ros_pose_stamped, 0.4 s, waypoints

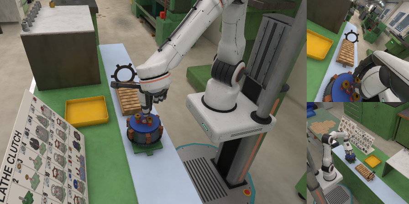R 451 70 976, -1 -8 -100, -33 -94 8, 14, tips 22 50 176, 34 83 177, 9 88 178, -14 59 84, -31 58 77. Base. Camera 642 705 1498, -26 -77 -59, -95 30 4
pose: {position: {x: 0.4514, y: 0.0696, z: 0.9756}, orientation: {x: 0.985, y: -0.167, z: 0.002, w: 0.040}}
gripper: {position: 0.0143}
thumb: {thumb_x: 0.0218, thumb_y: 0.0501, thumb_z: 0.1758}
index: {index_x: 0.0337, index_y: 0.0832, index_z: 0.1771}
middle: {middle_x: 0.0086, middle_y: 0.0882, middle_z: 0.1784}
ring: {ring_x: -0.0142, ring_y: 0.0586, ring_z: 0.0845}
little: {little_x: -0.0308, little_y: 0.0579, little_z: 0.0766}
base: {forward: 0.0000, left: 0.0000, turn_left: 0.000}

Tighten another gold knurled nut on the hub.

pose: {position: {x: 0.4535, y: 0.0680, z: 0.9765}, orientation: {x: 0.801, y: -0.597, z: -0.019, w: 0.033}}
gripper: {position: 0.0003}
thumb: {thumb_x: 0.0237, thumb_y: 0.0640, thumb_z: 0.1718}
index: {index_x: 0.0317, index_y: 0.0757, index_z: 0.1752}
middle: {middle_x: 0.0079, middle_y: 0.0752, middle_z: 0.1735}
ring: {ring_x: -0.0143, ring_y: 0.0599, ring_z: 0.0805}
little: {little_x: -0.0304, little_y: 0.0591, little_z: 0.0736}
base: {forward: 0.0000, left: -0.0004, turn_left: 0.001}
